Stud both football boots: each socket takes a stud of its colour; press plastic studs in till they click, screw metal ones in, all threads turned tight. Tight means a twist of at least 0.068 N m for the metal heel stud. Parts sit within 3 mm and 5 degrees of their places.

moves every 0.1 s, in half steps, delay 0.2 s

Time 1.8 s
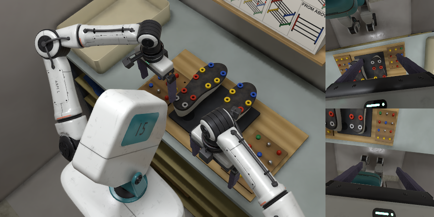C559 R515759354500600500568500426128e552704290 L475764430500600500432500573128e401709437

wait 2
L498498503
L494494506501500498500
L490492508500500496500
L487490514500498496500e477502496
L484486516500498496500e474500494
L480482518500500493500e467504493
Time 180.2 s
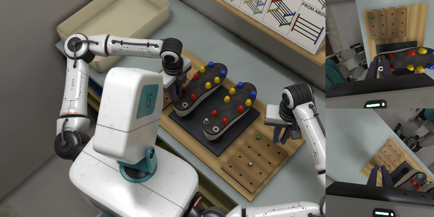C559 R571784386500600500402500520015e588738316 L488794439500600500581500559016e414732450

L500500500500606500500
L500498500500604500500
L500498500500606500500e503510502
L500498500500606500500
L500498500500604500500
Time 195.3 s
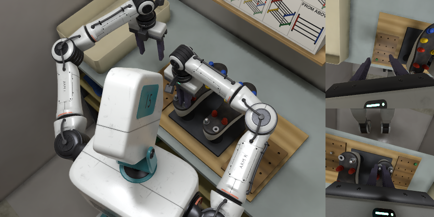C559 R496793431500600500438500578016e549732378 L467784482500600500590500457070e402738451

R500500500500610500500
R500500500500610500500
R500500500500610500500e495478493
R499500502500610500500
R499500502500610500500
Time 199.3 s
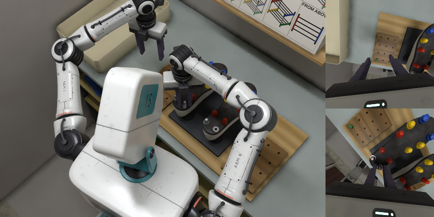C559 R496794431500600500598500522024e546723375 L466784482500600500590500457070e402738451

R500500500500390500500
R500500500500390500500
R500500500500392500500e506518506
R500500500500392500500
R500500500500390500500e505516503
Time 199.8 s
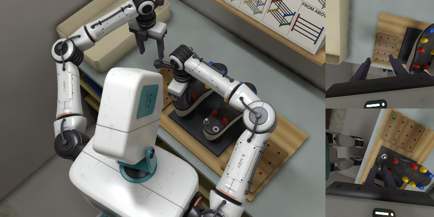C559 R496794431500600500531500595024e548729377 L467784482500600500590500457070e402738451

R500502500502390501500
R500500500502390501500
R500500500501390498500e501510503
R500500500501390498500
R500500500500390500500
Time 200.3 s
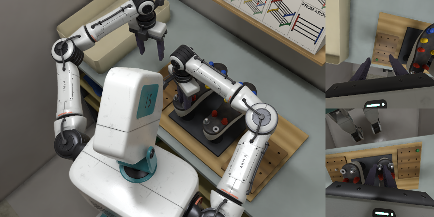C559 R496794431499600500435499576024e549734378 L467784482500600500590500457070e402738451

R500500500500390500500e502516504
R500500500500390500500
R498500499500392500500e501510503
R500502500500406500500
R500500500500428500500
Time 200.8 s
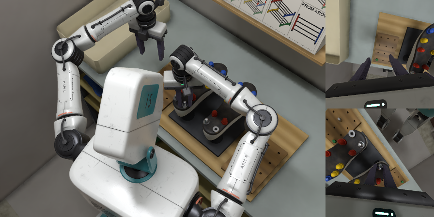C559 R496794431500600500401500483024e549738379 L467784482500600500590500457070e402738451

R500500500500460500500
R500500500500486500500
hold
R500500500500500500476
hold
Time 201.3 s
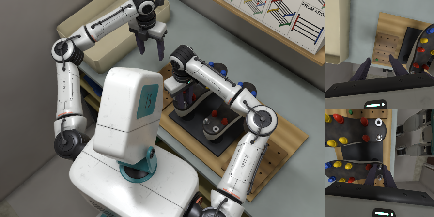C559 R496794431500600500419500442024e549739380 L467784482500600500590500457070e402738451

hold
hold
hold
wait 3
R500500500500528500500
R500500500500560500500e499490497
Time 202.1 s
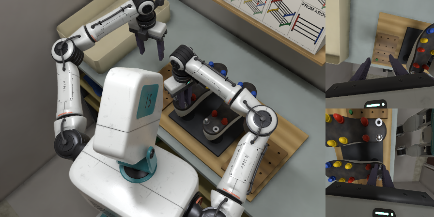C559 R496794431500600500419500442015e549739380 L467784482500600500590500457070e402738451

R500500500500586500500
R500500500500602500500
R500500500500608500500e500484496
R500500500500610500500
R500500500500610500500e499482495
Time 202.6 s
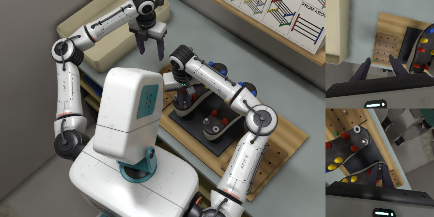C559 R496794431500600500400500508015e549736379 L467784482500600500590500457070e402738451

R500500500500610500500
R500500500500610500500
R500500500500610500500e496482495
R500500500500610500500
R500500500500610500500e496482495
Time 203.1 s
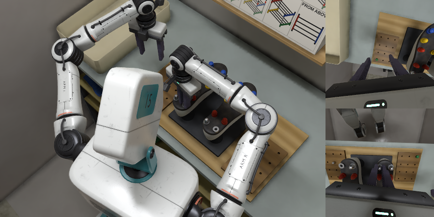C559 R496794431500600500455500589015e549732378 L467784482500600500590500457070e402738451

R500500500500610500500
R500500500500610500500e495478493
R500500500500610500500
R500500500500610500500e492476493
R500500500500610500500
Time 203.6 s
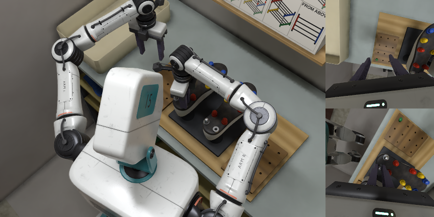C559 R496794431500600500554500584015e547727376 L467784482500600500590500457070e402738451

R500500500500610500500e491476492
R500500500500610500500
R500500500500610500500e486476492
R500500500500610500500
R500500500500610500500e484474491
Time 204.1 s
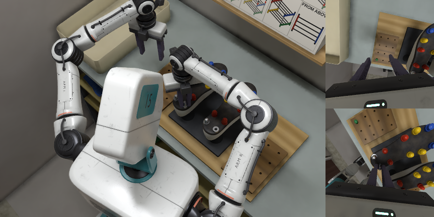C559 R496794431500600500600500497015e545720374 L466784482500600500590500457070e402738451

R500500500500610500500
R500500500500610500500
R500500500500610500500e482474492
R500500500500610500500
R500500500500610500500e476472490
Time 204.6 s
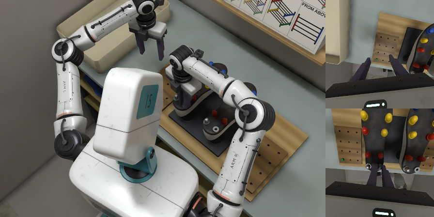C559 R496794431500600500548500413015e540714372 L467784482500600500590500457070e402738451

R500500500500606500500
R499500502500592500500
R499500502500572500510e478482494
R499500502500542500509
hold
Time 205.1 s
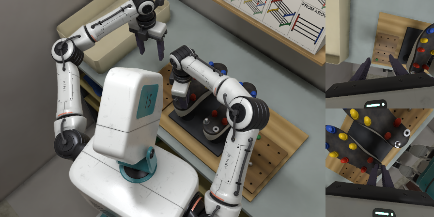C559 R496794431500600500458500409015e535708369 L467784482500600500590500457070e402738451

hold
R501500498500494500500
R500500500500472500500
R500500500500446500500
R502500501500422500500e519518507
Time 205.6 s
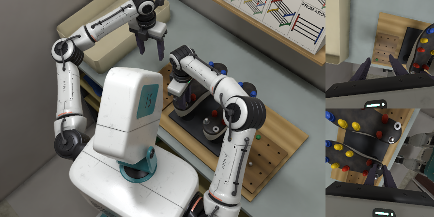C559 R496794431500600500451500413024e535708370 L467784482500600500590500457070e402738451

R500500500500406500500
R500500500500400500500
R500500500500398500500e519522507
R501500498500396500500
R500500500500396500500
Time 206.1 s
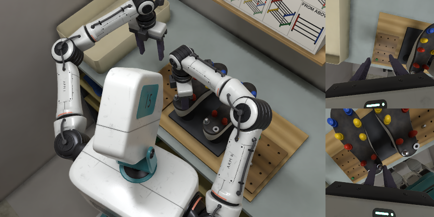C559 R496794431500600500528500404024e540714372 L466784482500600500590500457070e402738451

R500502500500398500500e514522508
R500500500500398500500
R500500500501398498500
R500500500501398498500e511522509
R500500500500398500500
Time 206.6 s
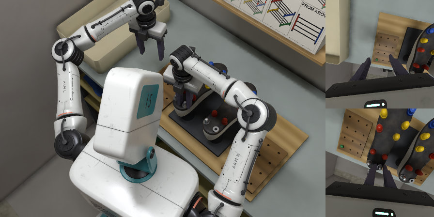C559 R496794431500600500595500469024e545721374 L466784482500600500590500457070e402738451

R500500500500398500500e508518507
R500502500500398500500
R500500500500396500500
R500500500500396500500e506518506
R500500500501398498500
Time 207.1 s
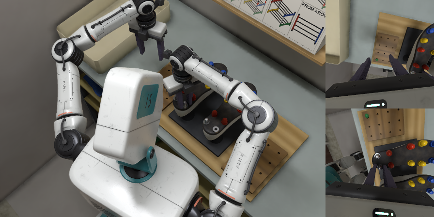C559 R496794431500600500580500560024e547727376 L467784482500600500590500457070e402738451

R500500500501398498500
R500500500500398500500e504516505
R500500500500398500500
R500500500500400500500
R500502500500412500500e503512502
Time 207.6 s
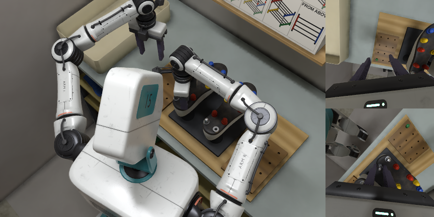C559 R496794431500600500496500600024e549731377 L467784482500600500590500457070e402738451

R500500500500432500500
R500500500500462500500
hold
R500500500
R500500500500500500476
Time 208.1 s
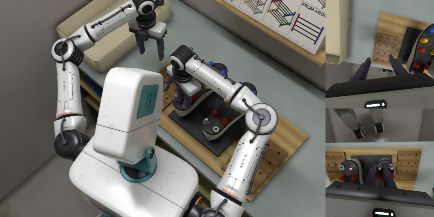C559 R496794431500600500440500580024e549734378 L466784482500600500590500457070e402738451

hold
R500500500
hold
hold
hold
hold
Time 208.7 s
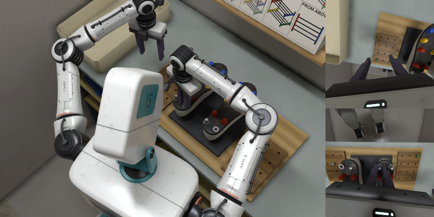C559 R496794431500600500440500580016e549734378 L467784482500600500590500457070e402738451

hold
R500500500500526500500
R500500500500556500500
R500500500500580500500e498486496
R500500500500594500500
R500500500500600500500e497480494
R499500502500602500500
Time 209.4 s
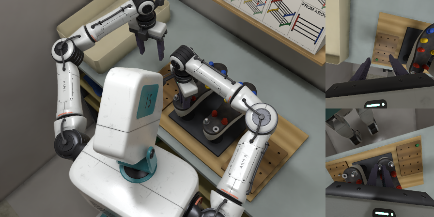C559 R496794431499600500481500598016e549731377 L467784482500600500590500457070e402738451

R499500502500602500500
R499500502500602500500e491478495
R499500502500602500500
R499500502500602500500
R499500502500602500500e490478494
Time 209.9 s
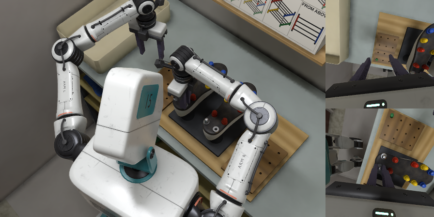C559 R496794431500600500569500572016e547726376 L467784482500600500590500457070e402738451

R499500502500602500500
R500500500500604500500
R500500500500604500500e488476493
R500498500500604500500
R500498500500604500500e484474491
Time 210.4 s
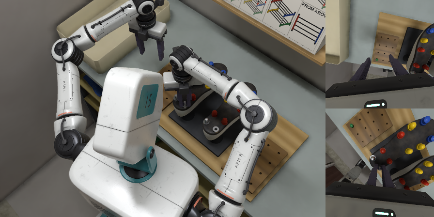C559 R496794431500600500599500486016e545720374 L467784482500600500590500457070e402738451

R498498499500604500500
R498496499500604500500e483474490
R500496500500604500500
R500496500500604500500e480474491
R500496500500604500500
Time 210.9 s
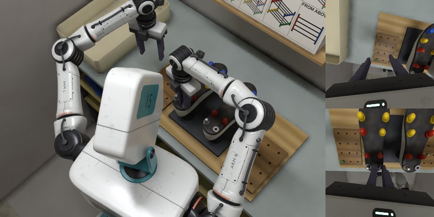C559 R496794431500600500545500411016e540714372 L467784482500600500590500457070e402738451

R500496500500602500500e477474489
R502496501500588500500
R502496501500570500500
R499496502500540500500
hold
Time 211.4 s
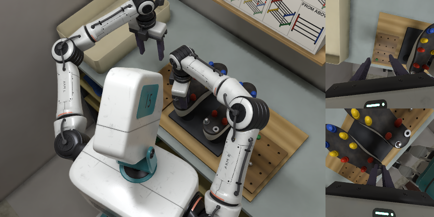C559 R496794431500600500460500408016e535709370 L467784482500600500590500457070e402738451

hold
R499496502502500501510
R499496502502500501509
hold
hold
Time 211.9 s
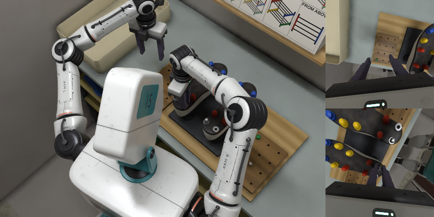C559 R496794431500600500450500413016e535708370 L467784482500600500590500457070e402738451

hold
hold
R501502498500496500500
R501502498500472500500
R500502500498444499500e509510505
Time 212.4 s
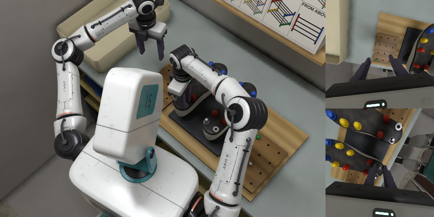C559 R496793431500600500450500413025e535708369 L467784482500600500590500457070e402738451

R500502500498420499500
R498500499500404500500
R501500498500396500500e523524509
R502500501500394500500
R499500502500394500500e516524509
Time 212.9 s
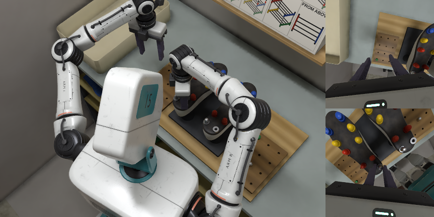C559 R496794431500600500514500401025e540713372 L467784482500600500590500457070e402738451

R500500500500396500500
R501500498500396500500
R500502500500394500500e514522508
R500502500500394500500
R500500500501394498500
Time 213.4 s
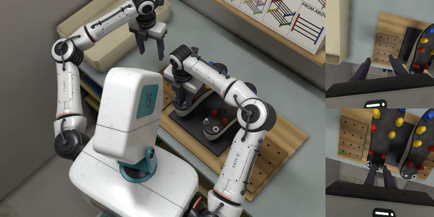C559 R496794431500600500590500457025e544720374 L467784482500600500590500457070e402738451

R500500500500394500500e509520505
R500500500500398500500
R500500500500412500500
R500498500500430500500
R500492500500460500500
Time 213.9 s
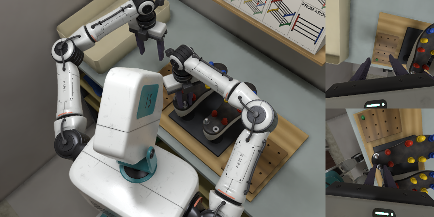C559 R496794431500600500586500550025e547726376 L466784482500600500590500457070e402738451

R500482500e496488495
R504468498
R512460491
R530464476500500500500
R549476459
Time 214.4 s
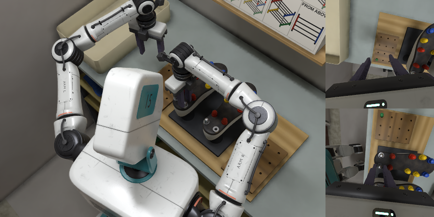C559 R497789431500600500571500570025e548724374 L466784482500600500590500457070e402738451

R566488446e565490448
R576496438e571494437
R581500434e573502431
R583502433e568508426
R585500434e564512422
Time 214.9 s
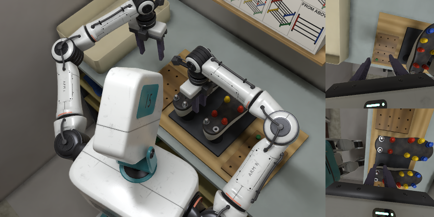C559 R513784418500600501571500570025e565722359 L467784482500600500590500457070e402738451

R584500431e557514418
R584502431
R583508433
R581522436
R574542441
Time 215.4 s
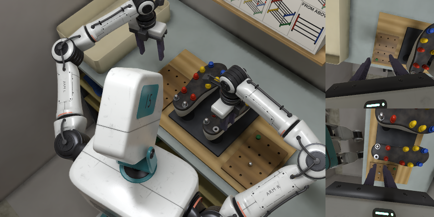C559 R536784399499600501571500570025e581727336 L467784482500600500590500457070e402738451

R560566452e528542433
R544584463e520538447
R526592478
R514592487
R506584494
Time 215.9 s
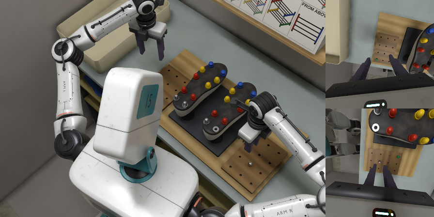C559 R552801386499600500571500570025e588739320 L467784482500600500590500457070e402738451

R503574499
R501562503
R500552500
R500540500
R500532500e501506503
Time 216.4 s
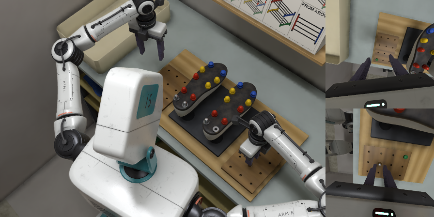C559 R553821385500600500571500570025e590747320 L467784482500600500590500457070e402738451

R499526502
R500518500
R500514500
R500510500
R500506500
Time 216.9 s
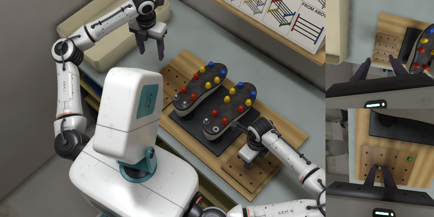C559 R553829385500600500571500570025e590749321 L467784482500600500590500457070e402738451

R500504500
hold
hold
hold
R500500500500500500475
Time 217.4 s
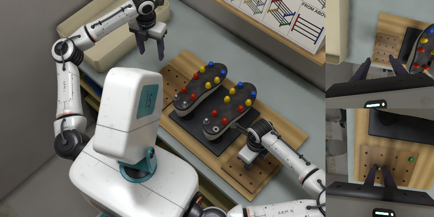C559 R553830385500600500571500570025e590749321 L467784482500600500590500457070e402738451

hold
hold
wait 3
R500494500
R500486500
R500474500
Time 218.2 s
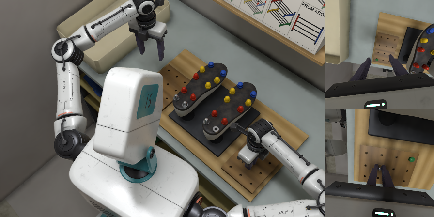C559 R553830385500600500571500570016e590749321 L467784482500600500590500457070e402738451

R500462500
R500446500
R500432500
R497420501e495466497
R496408502e492460502
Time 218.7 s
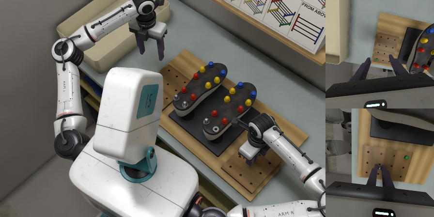C559 R553818385500600500571500570016e589745319 L467784482500600500590500457070e402738451

R489402507e489456510
R478400515
R460408525
R442426536
R430448545
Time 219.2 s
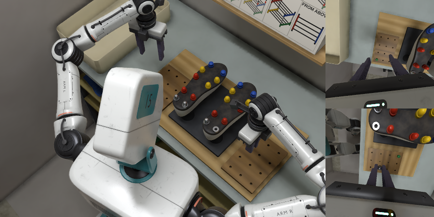C559 R548792388500600500571500570016e586733324 L467784482499600500590500457070e402738451

R422470550e463460576
R422488550e461468570
R432500546e463480564
R444510537
R459520527
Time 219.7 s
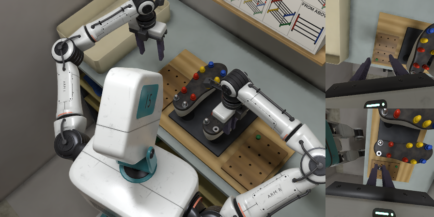C559 R528784401500600499571500570016e576724344 L466784482499600500590500457070e402738451

R474524517
R489526507
R497520501
R500512500
R500506500
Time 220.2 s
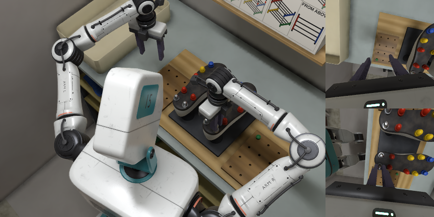C559 R522790405500600500571500570016e573725350 L467784482500600500590500457070e402738451

hold
hold
hold
R500500500500472500500
R500500500500440500500e502508504
R502500501500416500500
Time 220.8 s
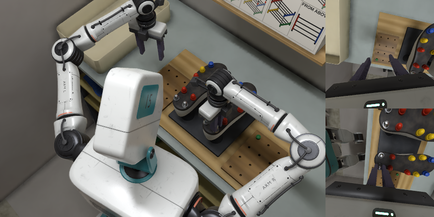C559 R522791405500600500569500572016e574727350 L467784482500600500590500457070e402738451

R502500501501400498500
R500500500500392500500e505522507
R500500500500390500500
R500500500500392500500
R500500500500392500500e503518506
